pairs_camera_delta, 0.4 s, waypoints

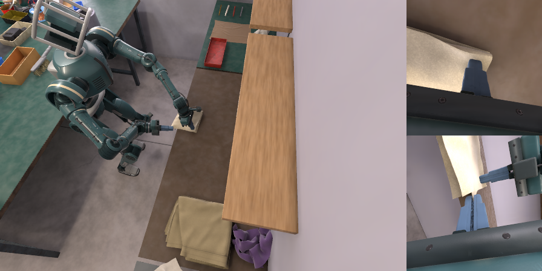R -196 -43 1370, 99 4 13, 13 -50 -86, 2. L -66 -49 1361, 29 61 74, -18 79 -58, 0. Base. Camera 1929, 0 -53 -85

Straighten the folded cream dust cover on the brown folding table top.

R: position x=-6 y=-2 z=+2 grip=+1 | L: position x=+0 y=+0 z=+1 rotation rx=+0.0 ry=+0.1 rz=-0.1 | base forward=+0 left=+0 turn_left=+0.0
